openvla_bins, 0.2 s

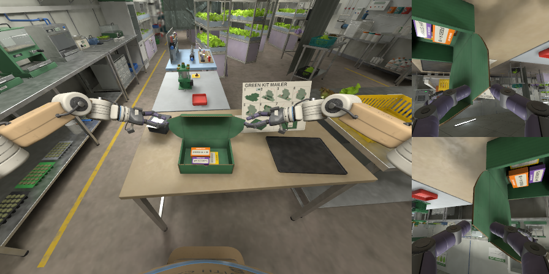R 192 -73 623, -77 7 64, -47 62 -63, 26, tips 0 -22 146, 0 21 146. L -188 -74 623, 77 8 63, -46 -62 64, 26, tips 0 22 145, 0 -21 146. Base. Head 0 44. Camera 598, 0 -72 -70

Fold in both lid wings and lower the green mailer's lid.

116 128 140 128 128 128 53 128 128 128 128 128 128 139 127 140 128 128 128 54 128 128 128 128 128 128 128 128 128 128 128
